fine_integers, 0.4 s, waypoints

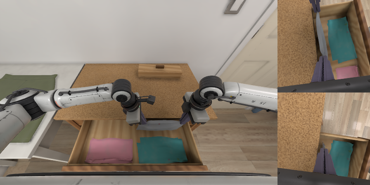R 360 -230 810, 0 0 -100, -100 0 0, 2. L 359 -26 812, 0 -31 -95, -100 -1 0, 3. Base. Head 0 50. Camera 147 0 1300, 64 0 -77, 0 -100 0
35961,-22953,80987,-22238,22176,16,216,35862,-2630,81153,20565,-20448,3314,252,0,0,0,-8,8744

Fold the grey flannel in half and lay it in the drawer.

34548,-23036,79547,-22238,22175,-5,0,34382,-2641,79781,20621,-20493,3229,0,-1,-1,0,20,8734
